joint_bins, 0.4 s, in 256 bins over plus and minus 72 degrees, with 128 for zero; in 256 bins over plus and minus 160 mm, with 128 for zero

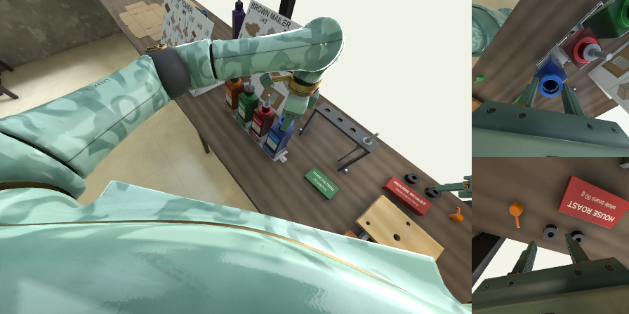R joints 10 75 -15 72 102 -76 12, 393 -640 64, 19 -1 -98, 8 100 0, 56. L joints 82 -1 -79 78 115 -121 22, 454 -67 186, 0 0 -100, 99 -12 0, 45. Torso joints 353. Base. Camera 120 13 567, 42 10 -90, 22 -97 0

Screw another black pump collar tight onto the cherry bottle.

160 112 115 106 122 96 133 130 127 128 128 128 126 129 127 98 128 128 128 128
